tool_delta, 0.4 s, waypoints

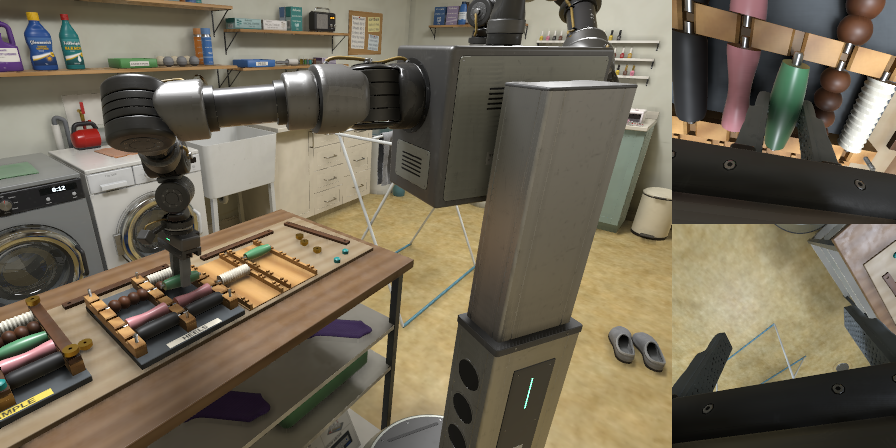R 379 129 1166, 0 100 0, -93 0 -36, 110. L -360 506 834, -6 100 -6, -75 -1 66, 28. Base. Camera 582, 0 40 92, 100 -1 0

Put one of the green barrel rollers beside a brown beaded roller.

R500500500 L497499521500492500472 B500500500
